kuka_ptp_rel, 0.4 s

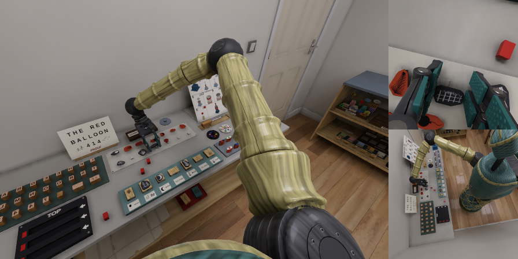R joints 112 35 40 88 121 75 -135, 749 -297 32, -34 -9 -94, 14 98 -15, 43. Torso joints 628. Base. Head -40 40. Camera 116 -55 682, 59 -49 -65, -64 -77 0

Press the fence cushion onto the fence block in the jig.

PTP_REL {A1 5.24, A2 3.87, A3 -1.92, A4 9.86, A5 -3.14, A6 -4.69, A7 4.38}
GRIP(36.8)
